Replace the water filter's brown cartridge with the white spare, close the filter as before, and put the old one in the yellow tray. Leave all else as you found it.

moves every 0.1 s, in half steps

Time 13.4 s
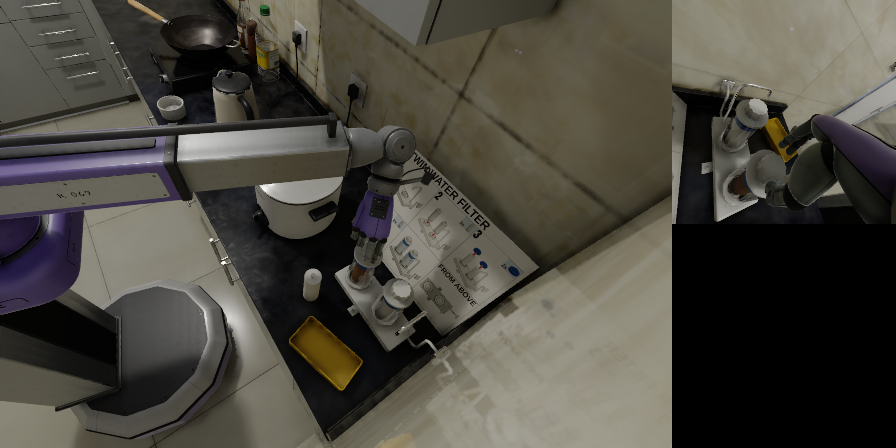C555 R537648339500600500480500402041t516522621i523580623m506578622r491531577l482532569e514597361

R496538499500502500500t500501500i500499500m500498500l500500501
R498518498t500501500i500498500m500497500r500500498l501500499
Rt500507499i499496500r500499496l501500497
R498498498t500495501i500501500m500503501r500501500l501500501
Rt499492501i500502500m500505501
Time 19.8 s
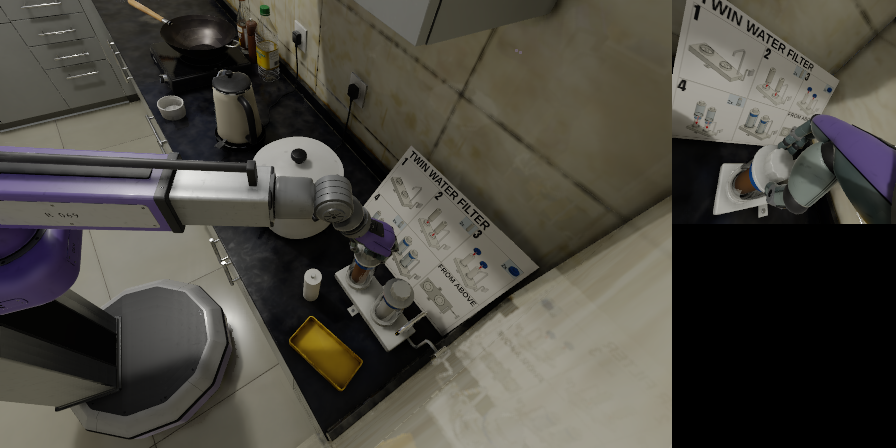C555 R536651338498600502600502492047t515517622i523578623m506579623r491531578l482532570e484601334

R500496500496610499500
R502496500496608499500
R502496498496608499500
R500498498496608501500
R500498498496610501500
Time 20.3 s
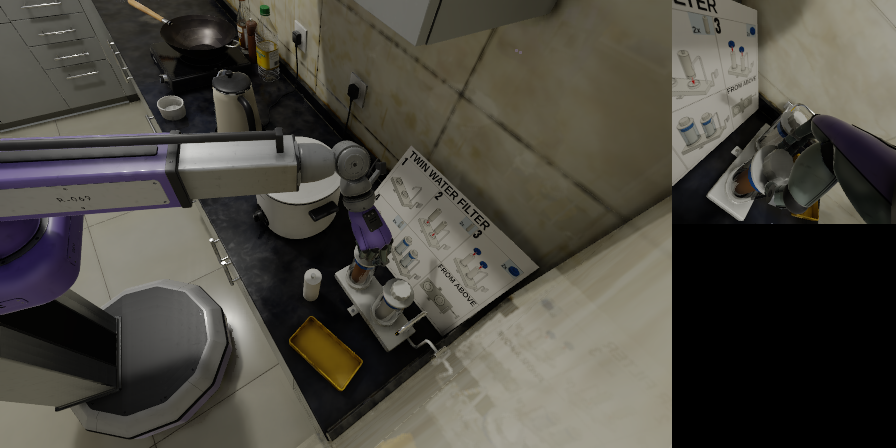C555 R537651338500600501551501414047t515517622i523578623m506579623r491531578l482532570e494601354

R500496500498608500500
R500496500498608502500
R500498500498608502500
R500498498498602502500
R500496498498566502500
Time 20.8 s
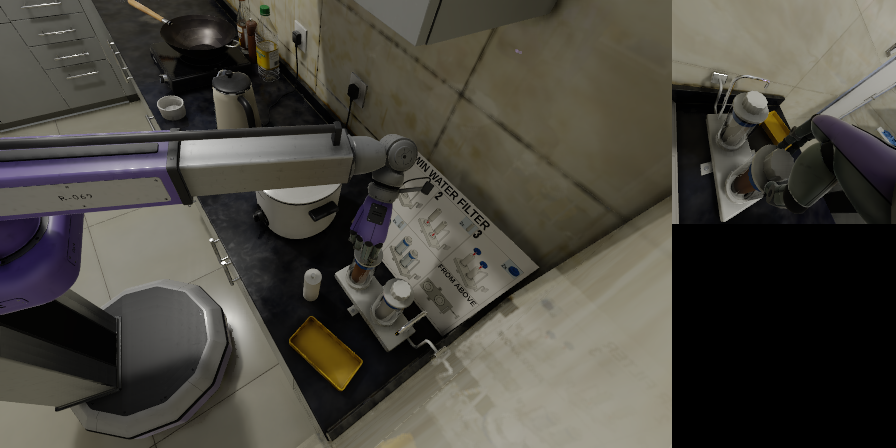C555 R537651339501600501462501407047t515517622i523578623m506579623r491531578l482532570e519601360

hold
R500498498500506502500
hold
R500498498
hold
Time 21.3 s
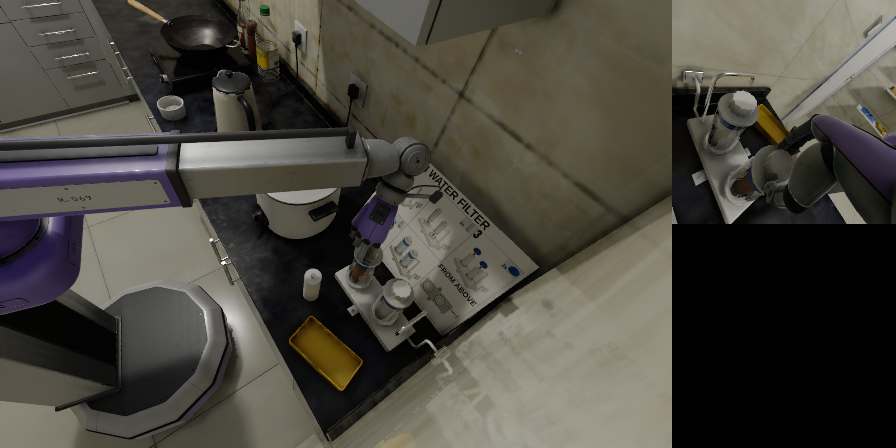C555 R537651338500600500451500413047t515517622i523578623m506579623r491531578l482532570e523601359

Ri500498500m500497500
R498498498500498500500t500504500i500495500m500494500
R498498498500496500500t500508500i500494500
R498498498500492500500t500509500i500493500m500494500
R498498498500484498500t500504500m500495500
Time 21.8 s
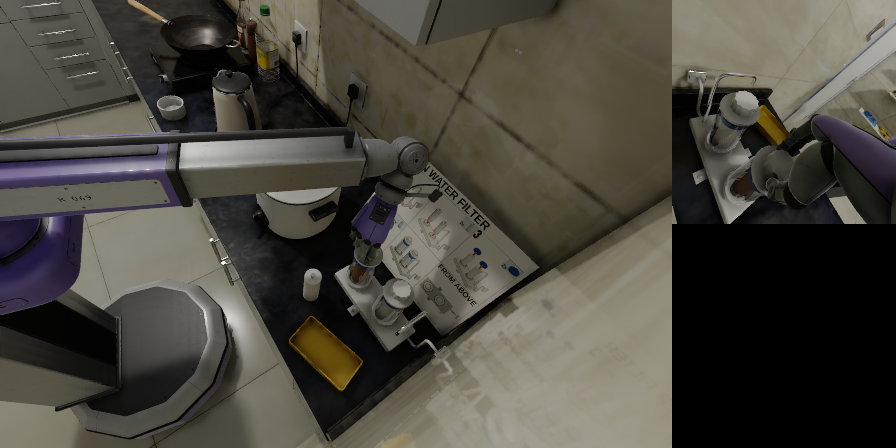C555 R537651338499600500454500411037t515521623i524573623m506573624r491531578l482532570e522601359

R498498498500464498500t501515496i499489498m500491497r500500498l501500499
R498498498500440500500t503531487i498482495m500483493r500499496l501499496
R498498498500416500500t504537483i498479494m499480491l502499496
R498496498500400498500t503534486i498481495m499482493r500499496l502499496
R498496500500392498500t503537484i497479495m499480493r500499496l502500496
